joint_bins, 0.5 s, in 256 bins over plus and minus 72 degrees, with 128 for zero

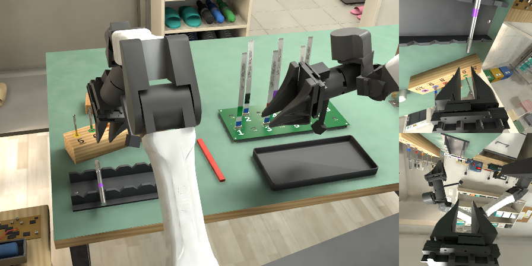R joints 22 11 131 -34 28 -22, 391 -11 169, 8 99 -15, -99 7 -10, 29. L joints 8 44 66 47 109 4, 564 278 82, 39 27 -88, -4 96 27, 25. Camera -244 478 721, 71 -37 -60, -43 -90 5

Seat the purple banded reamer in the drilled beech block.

128 128 128 128 128 128 99 113 141 113 167 97 102 84
